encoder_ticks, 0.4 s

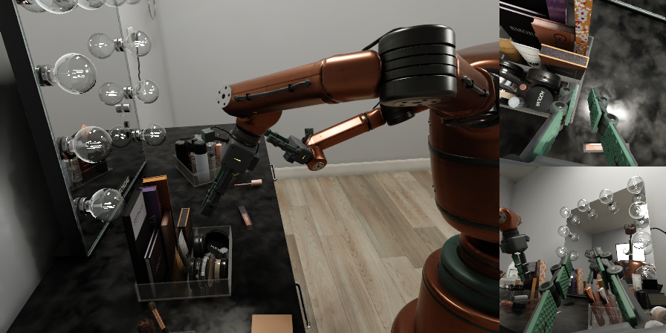R joints 72 9 -73 36 -142 -66 18, 679 244 115, 17 81 57, 90 -36 25, 40. L joints 75 118 -81 102 -97 55 56, 509 666 106, 35 36 -87, 71 -70 -1, 22. Torso joints 248. Camera -116 1161 564, 63 -65 -42, -73 -68 -5
2867,2149,1219,2461,436,1298,2255,40,2904,3391,1125,3211,941,2671,2690,22,248

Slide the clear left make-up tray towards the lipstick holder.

2867,2149,1219,2461,436,1298,2255,40,2962,3393,1069,3209,937,2672,2680,22,248
